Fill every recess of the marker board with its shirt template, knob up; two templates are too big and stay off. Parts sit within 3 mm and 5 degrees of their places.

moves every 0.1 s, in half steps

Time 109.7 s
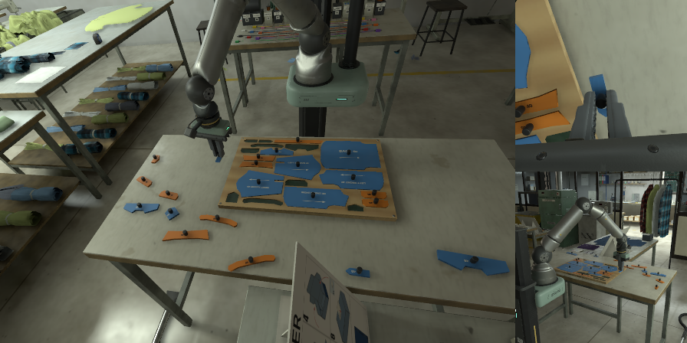C545 R453639411499600500410500543011e498522461

R572498549501582499500
R570500548501582499500
R570500548500582500500
R572500549500580500500
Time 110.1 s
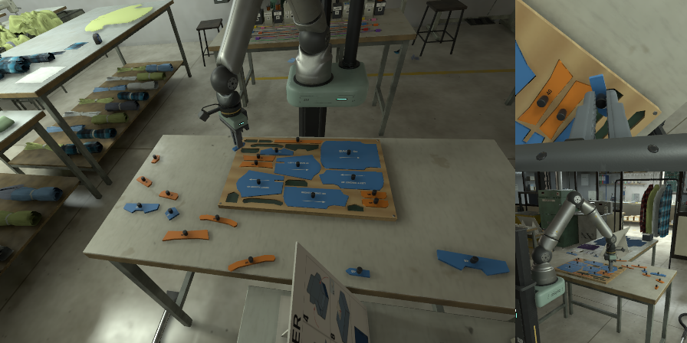C545 R467639420500600500445500584011e511514464

R572500549500580500500
R569500549501580499500
R565504545501576499500
R558510541500568500500
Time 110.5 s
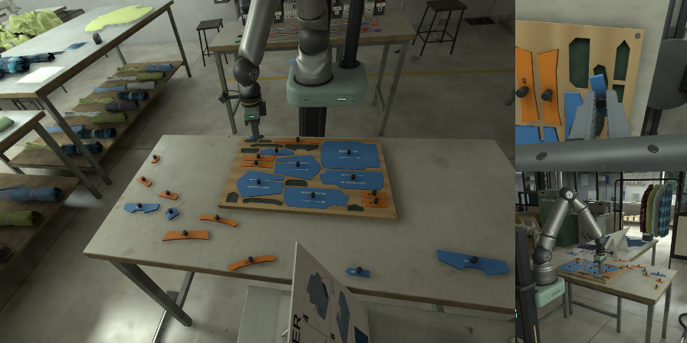C545 R482639431500600500502500600011e522508467

R543520530500552500500
R530528520501536499500
R516528510501518499500
R504520504
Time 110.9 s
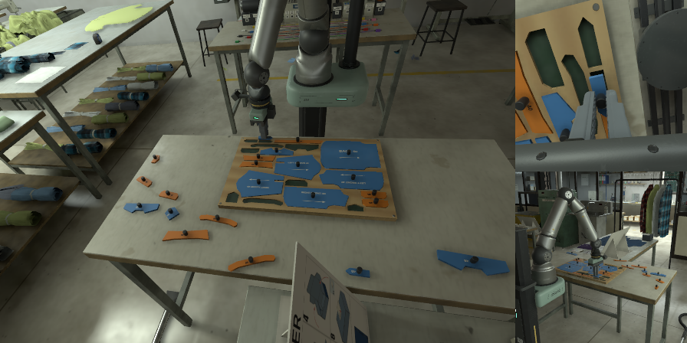C545 R489645436500600501531499595011e525508466

R500510500
hold
hold
R500500500
R500502500
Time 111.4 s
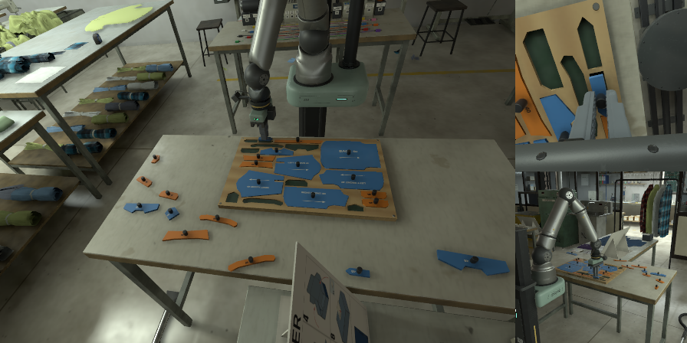C545 R489646436500600500531500595011e524509465

R500506500
R500510500
R500510500
R500508500
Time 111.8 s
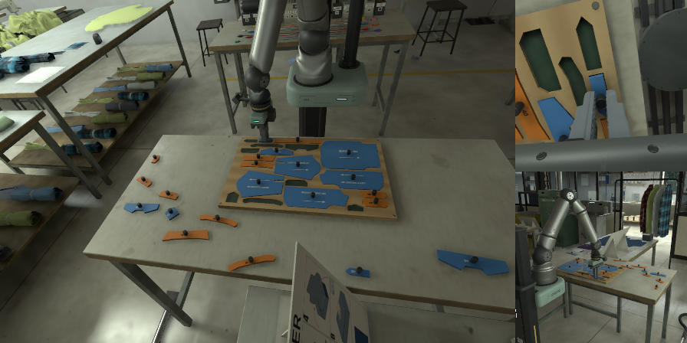C545 R489648436500600500531499595011e523510464

R500508500499500501500
R500506500
hold
hold
R500502500500500500522
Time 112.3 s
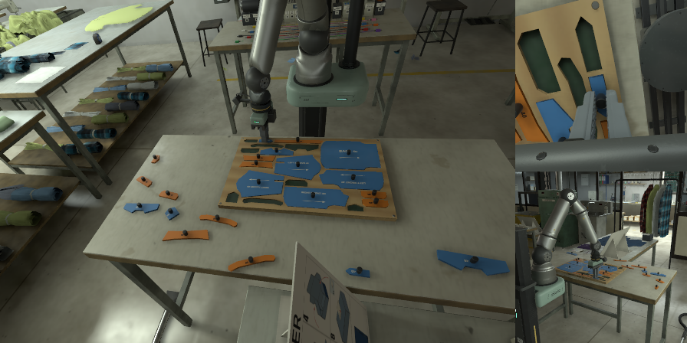C545 R489649436500600500531500595011e523510463

hold
hold
hold
R497494500
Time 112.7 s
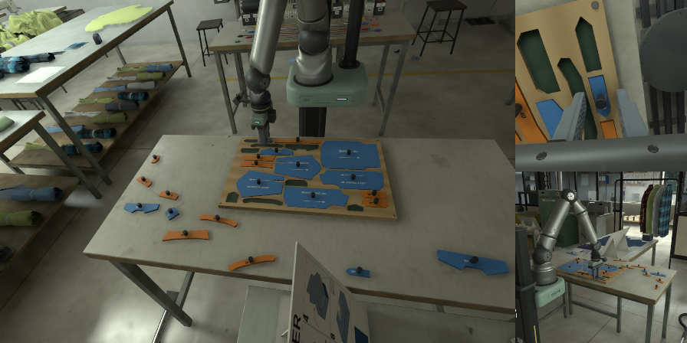C545 R489649436500600500531500595033e523510463

R496484499
R483474498500496500500
R463466498500488500500
R436468497500482500500
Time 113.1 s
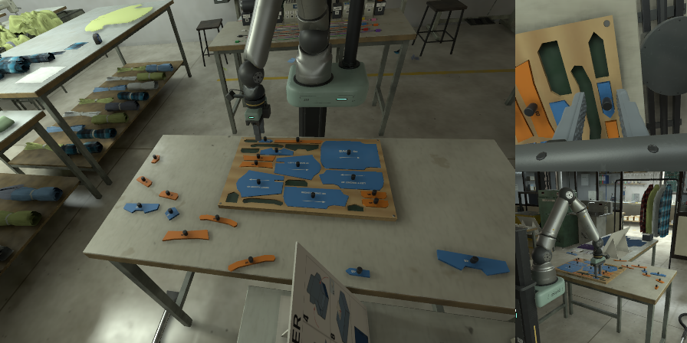C545 R485644436500600500527500596033e523509466

R411476495500476500500
R395488494501470499500
R388496493500466500500
R384500492500466500500
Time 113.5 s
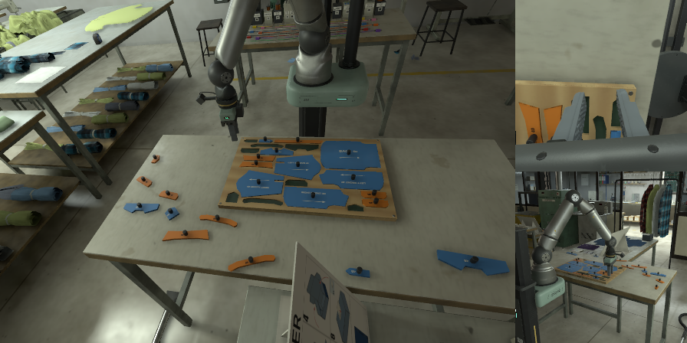C545 R460640434500600500502500600033e512512466

R384500494500468500500
R384500494499468501500
R385500493499466501500
R384500492500466500500
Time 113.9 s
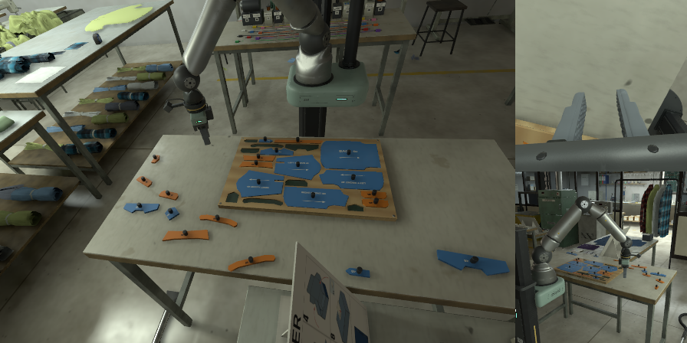C545 R434640432501600500477500597033e497521465

R384500492500468500500
R384500494499468501500
R384502494499466501500
R385502493499466501500
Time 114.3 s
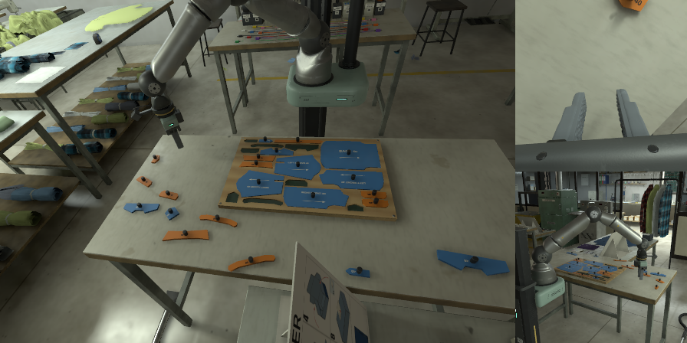C545 R409640431501600500453500588033e481534465

R387504491499468501500
R397510493500472503500
R415516494500476503500
R440516496499482501500
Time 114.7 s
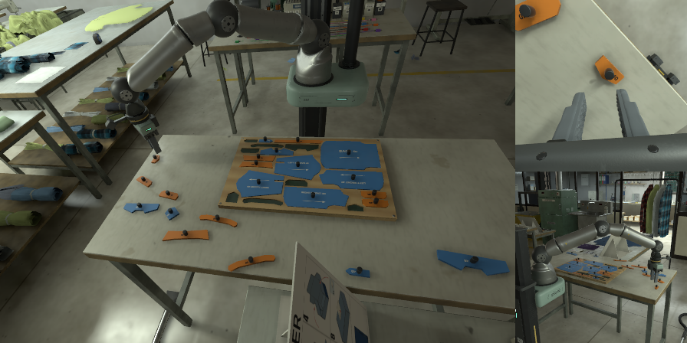C545 R390642429500600500437500578033e467554466

R465514499500490500500
R483508498
R494504497
R499500499499500501500
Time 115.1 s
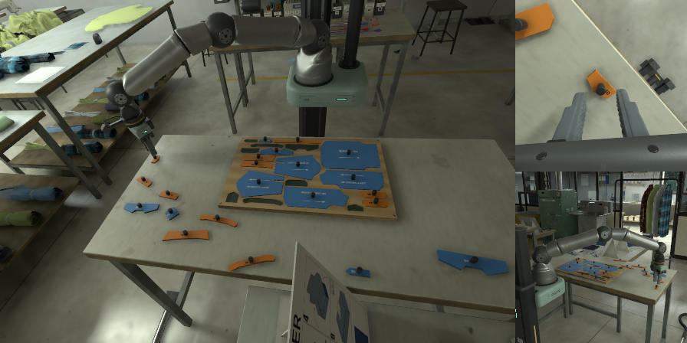C545 R385644429500600500434500575033e463562466

hold
hold
R500512500
R500524500
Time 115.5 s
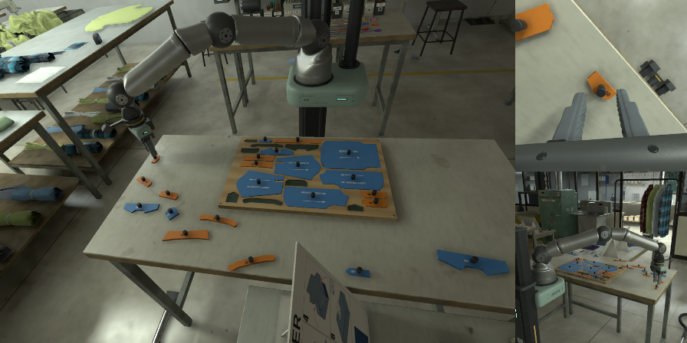C545 R385646429500600500433500575033e463562466

R500530500
R500528500
R500522500
R500512500
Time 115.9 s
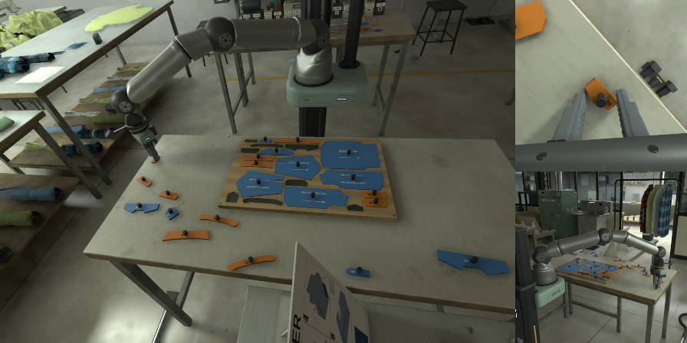C545 R385651429500600500433500575033e463565466

R500506500
hold
hold
R500500500500500500467
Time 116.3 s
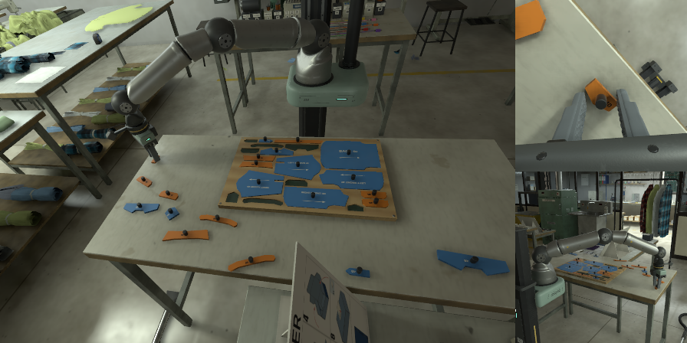C545 R385652429500600500433500575033e462565466

hold
hold
hold
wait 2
R504486498
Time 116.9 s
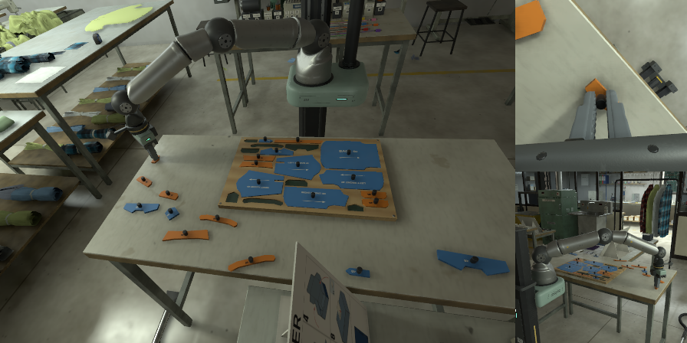C545 R385652429500600500433500575010e462565466

R510470496500496500500
R528456488500492500500
R550450476500486500500
R577454463500478500500
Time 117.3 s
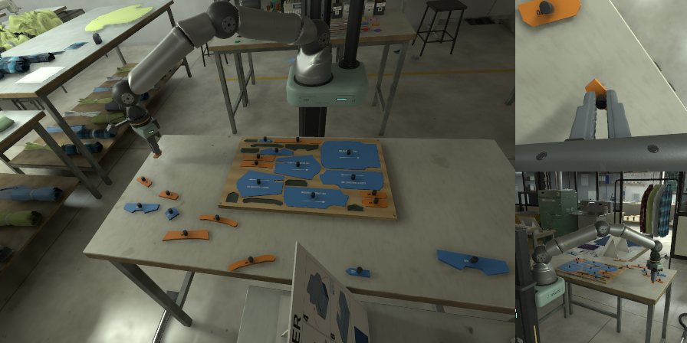C545 R393642425500600499428500569010e467555465

R599468454501472499500
R612484449501470499500
R616494448500468500500
R618498446500468500500
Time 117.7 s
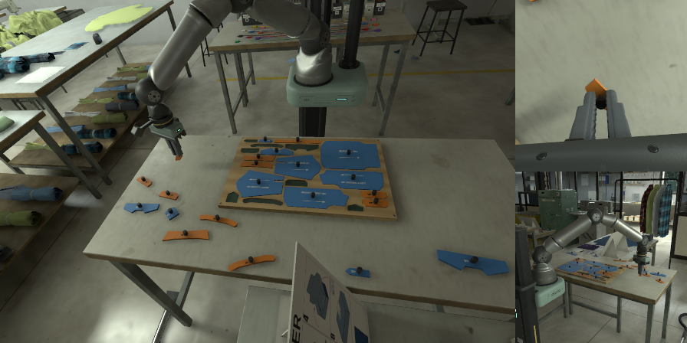C545 R418639414500600500413500550010e480538461

R616500445501468499500
R616500445501468499500
R618500446500468500500
R618500446500466500500
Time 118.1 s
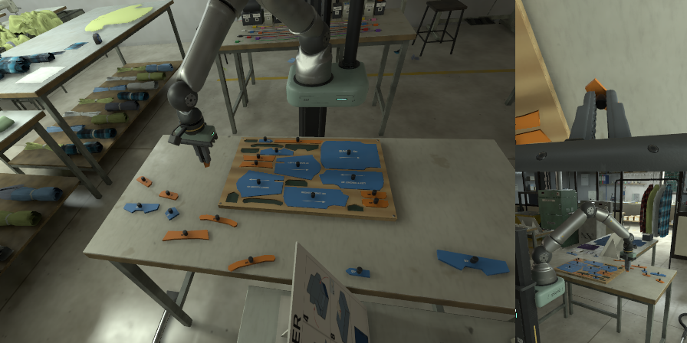C545 R444639402499600500404500527010e493529458

R616500445500466500500
R616500445500468500500
R618500446500468497500
R618500446500468497500
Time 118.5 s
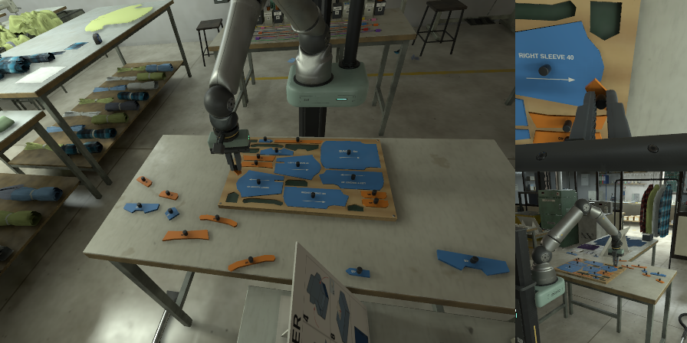C545 R466639392500600500400500505010e503525453

R616500448500468500500
R618500446500468500500
R616500445500468500500
R616500445500468500500
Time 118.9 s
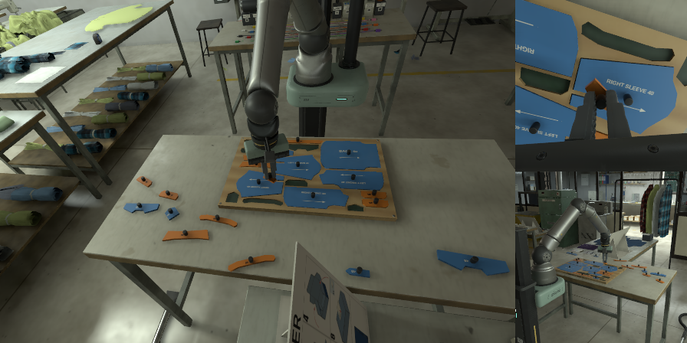C545 R495639378500600500403500477010e514525448

R618500446500468500500
R618500446499468499500
R615500446499468499500
R616500445500466500500
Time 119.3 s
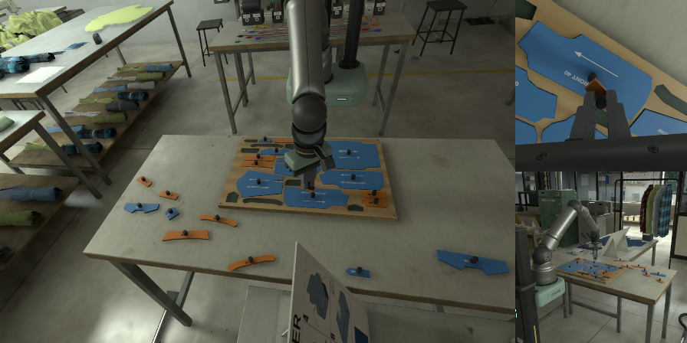C545 R521639367500600500411500454010e523527442

R615502446500468500500
R609504449500470500500
R597510457500474500500
R574522466500480500500
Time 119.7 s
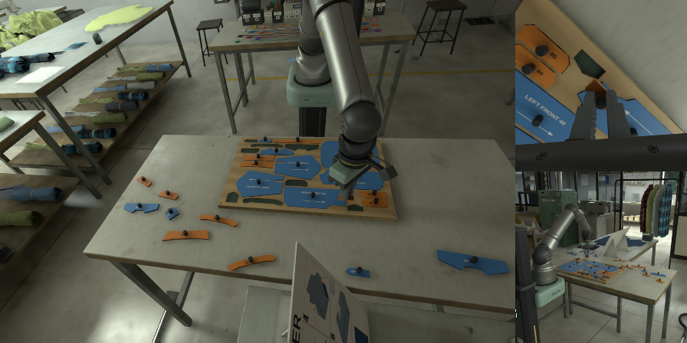C545 R544641357500600501423500436010e533534434

R549528478499486499500
R524526490499492499500
R508520497
R501512499
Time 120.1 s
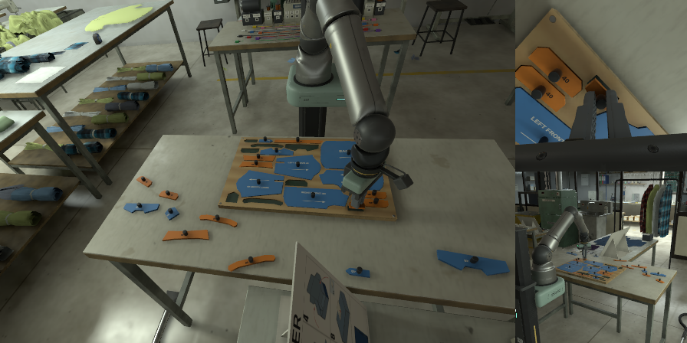C545 R549645354500600500427500432010e536539430

R499504499
hold
hold
R499506501
R499510501
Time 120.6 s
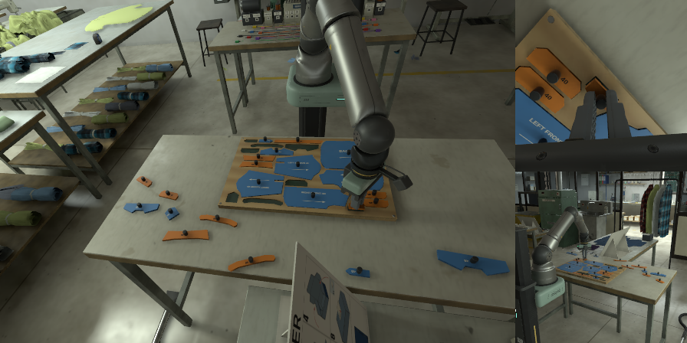C545 R549646354500600500427500432010e536540430

R500512500
R500510500
R500508500
hold
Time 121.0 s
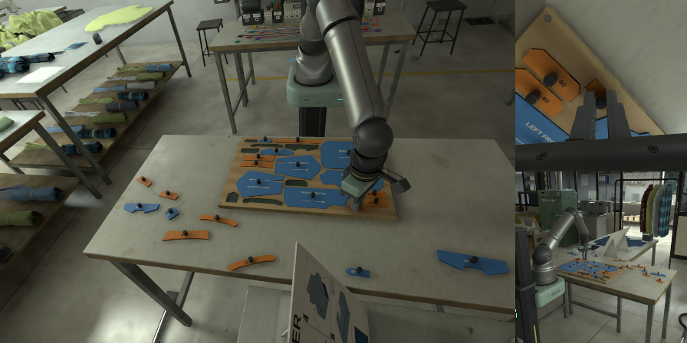C545 R549649354500600500427500432010e536541429

R500502500
hold
hold
R500502500500500500523
hold
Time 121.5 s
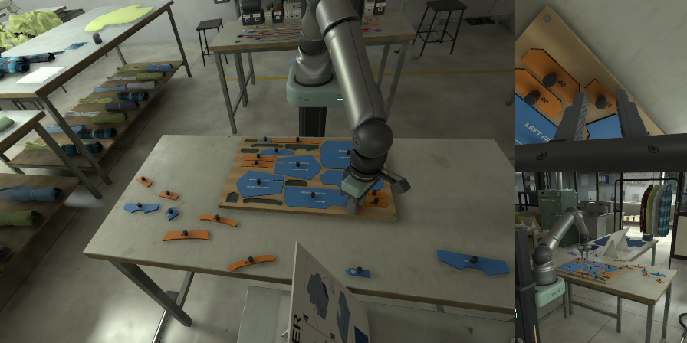C545 R549649354500600500426500432031e536541429

hold
hold
R500494500
R501484499497500497500
R500474492494502494500
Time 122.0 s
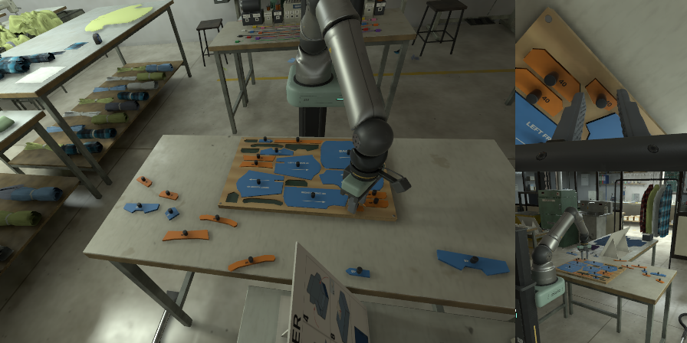C545 R549647354501600499426500432033e536540430

R497464483491508492500
R495466462487516490500
R490476441484526488500
R485488420483538489500
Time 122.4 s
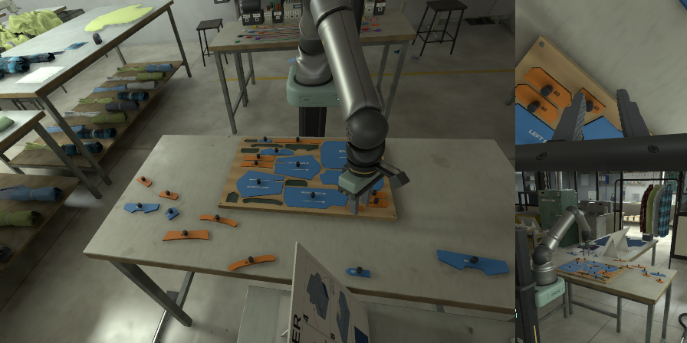C545 R548641348506599491421500439033e533539431

R481494404481544491500
R479498397481548491500
R473504395481550493500
R475508404486544498500
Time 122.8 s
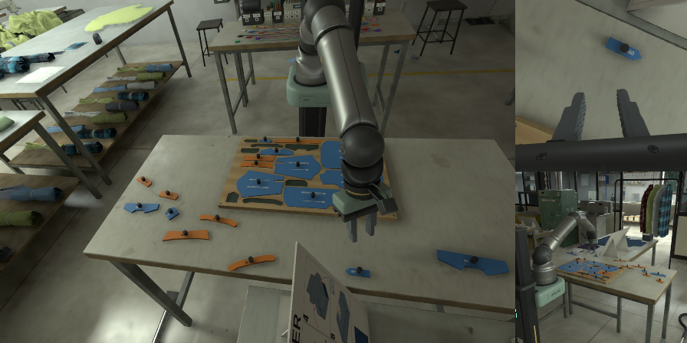C545 R542640324507596474403500474033e535551424

R483512423490536499500
R486514445493526499500
R492512468494516500500
R497508486
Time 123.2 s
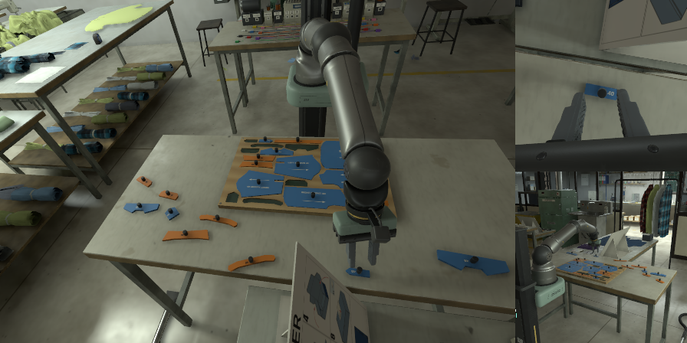C545 R539643312502595468400500494033e538565418

R500504494500502500500
hold
hold
hold
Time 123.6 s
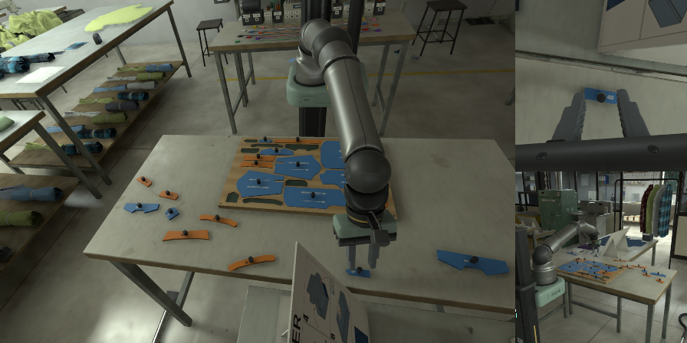C545 R539644311502595468400500495033e539567418

hold
R500512500
R500524500
R500530500
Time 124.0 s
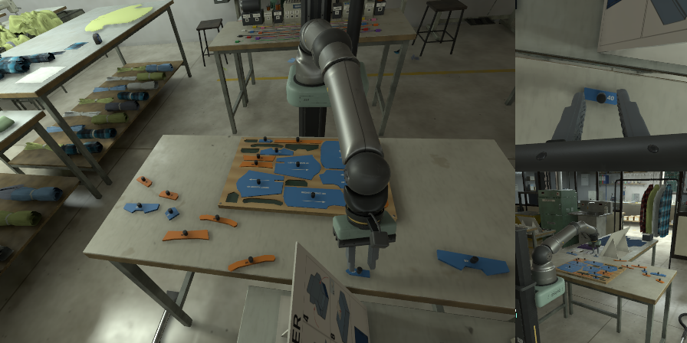C545 R539646311502595468400500495033e539568418

R501528499
R501522499
R500512500
R499504501
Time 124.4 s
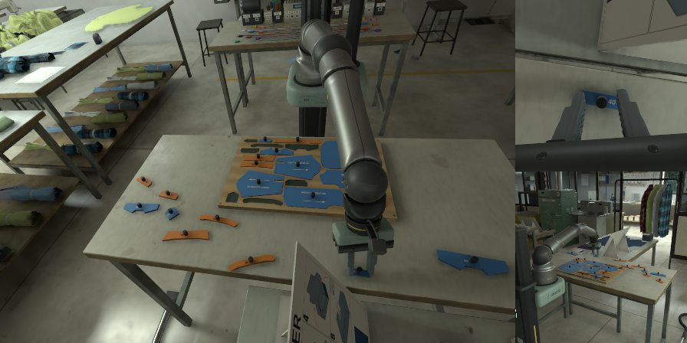C545 R540651311502595468400500495033e539571417

hold
hold
R500500500500500500467
hold
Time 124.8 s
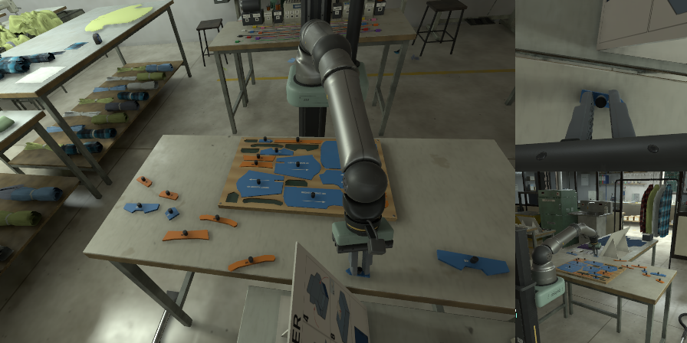C545 R539651311502595468400500495011e539571417

hold
hold
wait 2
R500486503
R497472509
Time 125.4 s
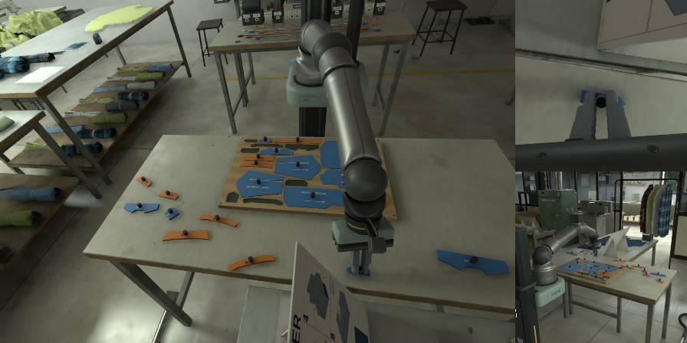C545 R539650311502595468400500495010e539570417

R486456526
R476452546
R465456572
R454472592
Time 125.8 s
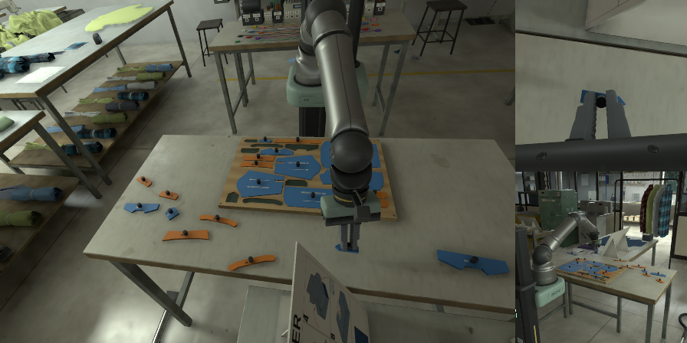C545 R533640323502594467400500495010e535551424

R449486603e458402562
R447496607
R448500610503498500500
R448500610
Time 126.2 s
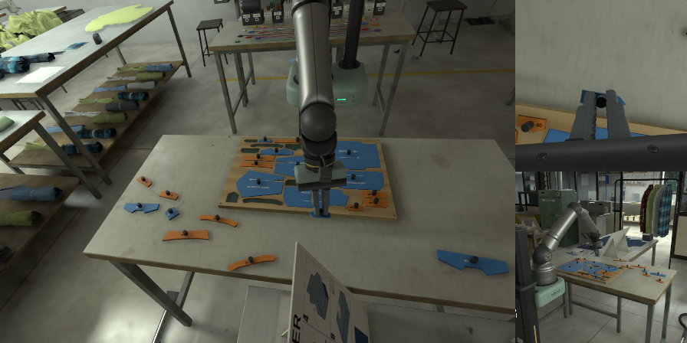C545 R521638347502595468400500494010e526532438

R446500609
R446502609
R446502609500498500500
R446500609
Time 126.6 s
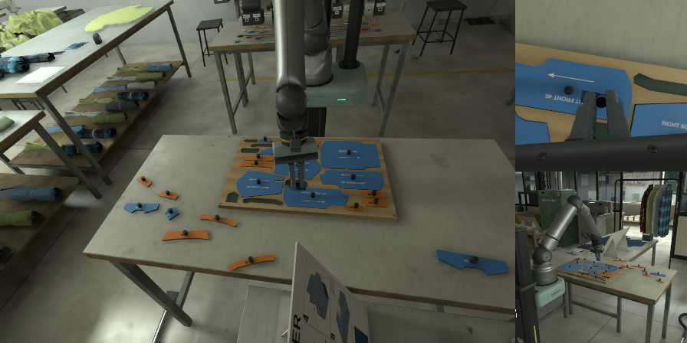C545 R509639371502594467400500494010e518520452

R446500609
R446500609
R446500606
R446500606
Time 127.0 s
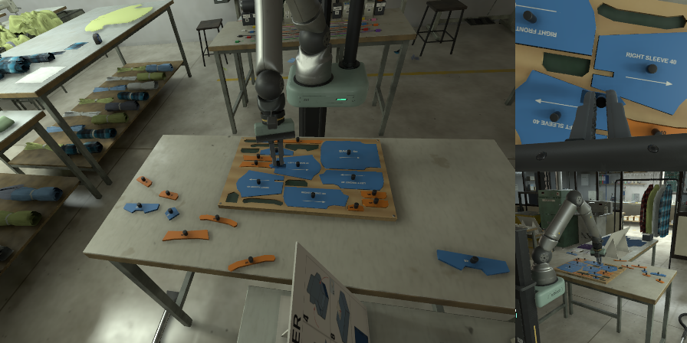C545 R499638392502594467400500494010e509513467

R447500607
R446500609501498499500
R446502609
R446502606
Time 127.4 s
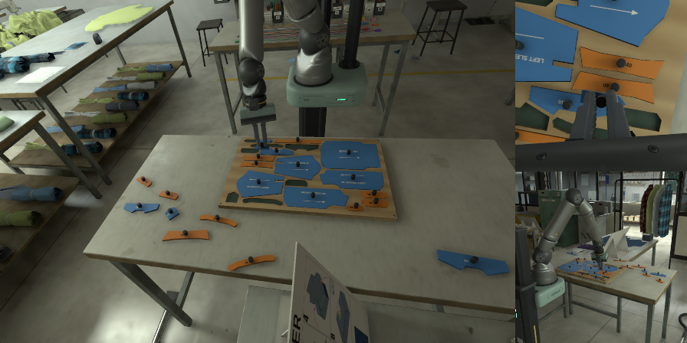C545 R485639419503595468400500493010e501509485

R450506599
R456510590
R465520569
R478526546
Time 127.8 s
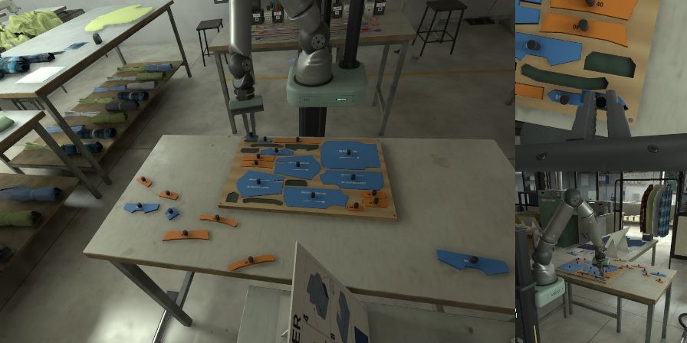C545 R477642436503595468400501493010e495509499

R489526523
R496518507
R499510501
hold
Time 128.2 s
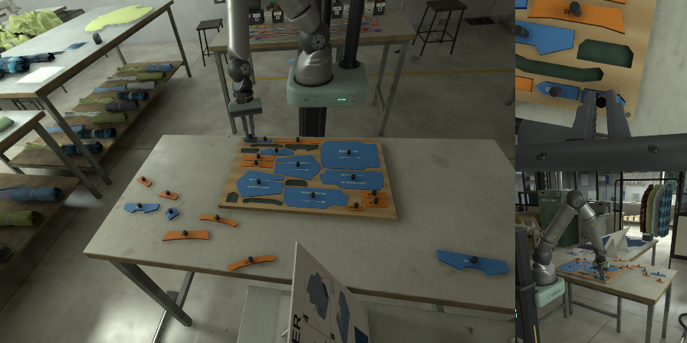C545 R476645438503595468400500493010e491511500

hold
hold
R499506499
R499510499
R499512499
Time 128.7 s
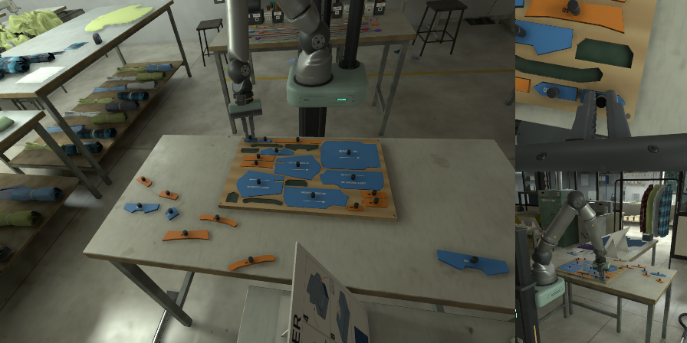C545 R475647438503595468400500493010e490512499

R500510500
R500506500
R500504500
hold
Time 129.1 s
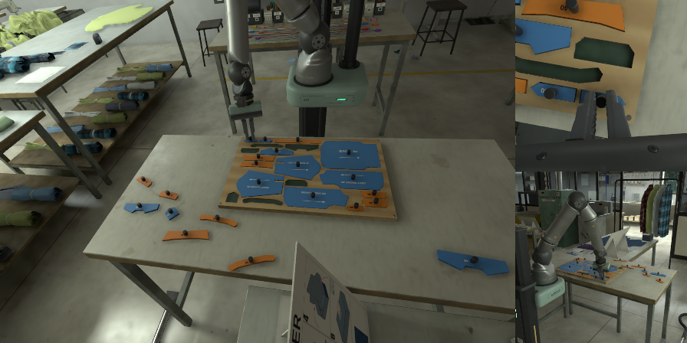C545 R475648438503595468400500493010e489513498

hold
R500502500500498500523
hold
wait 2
R500498500
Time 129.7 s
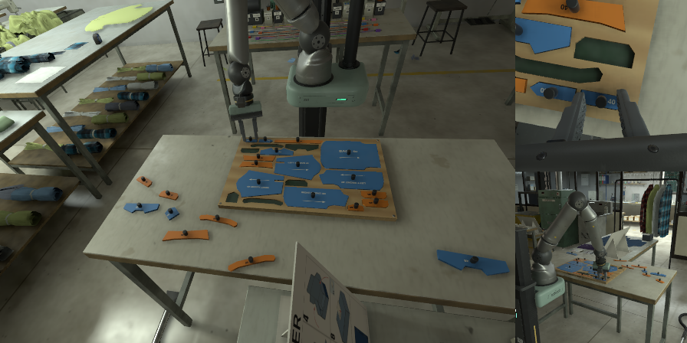C545 R475648438503595468400500492033e489513498

R501490501501500501500
R500480500504500501500
R493472493508496500500
R481468482511492500500
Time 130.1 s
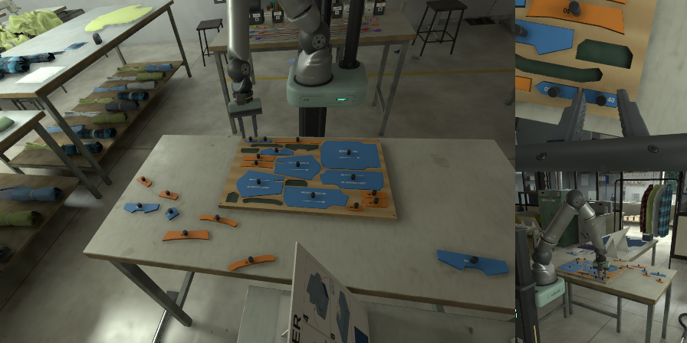C545 R475644437503596471400500491033e493511497

R464474463514484502500
R449484446516476504500
R432494430516470504500
R423498421517466505500
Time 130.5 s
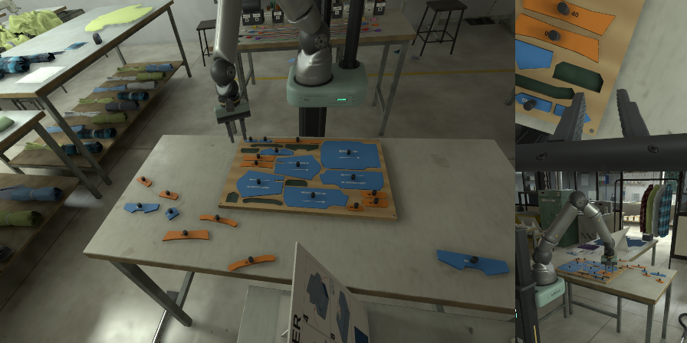C545 R464640426505598483403500474033e491514488

R417500416519464507500
R419500414516462507500
R417502416512462508500
R419502417509464508500
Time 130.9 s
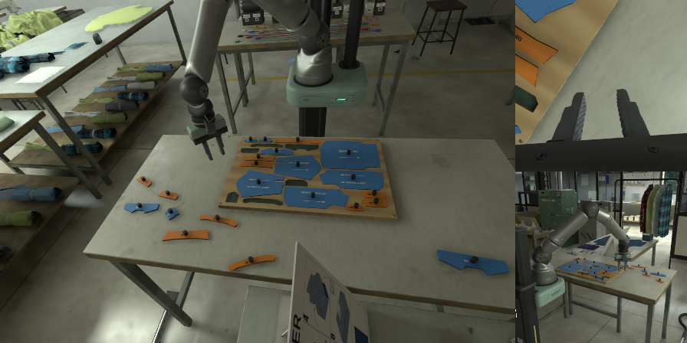C545 R446640408503600496415500448033e481528473

R427500423507468507500
R439500434504474504500
R458500454500480503500
R474502472499488501500
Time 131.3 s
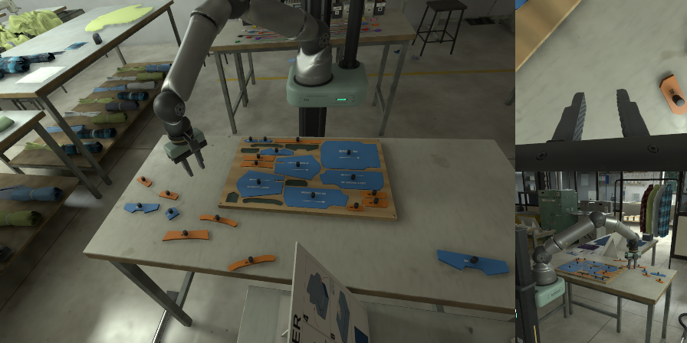C545 R433640393501600500427501432033e476543463

R488500486
hold
hold
hold
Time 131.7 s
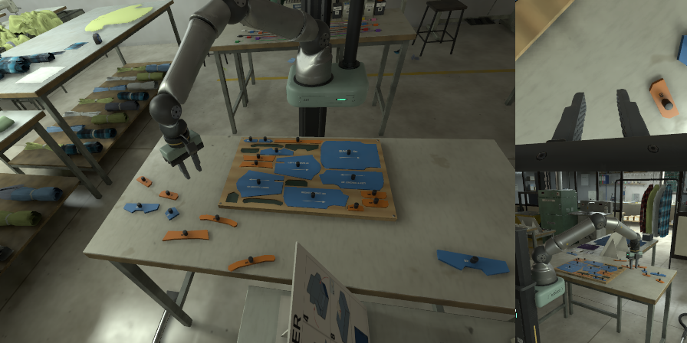C545 R432640392500600500428500430033e475545462

B500499500
B500492500
B500480500
B500466500
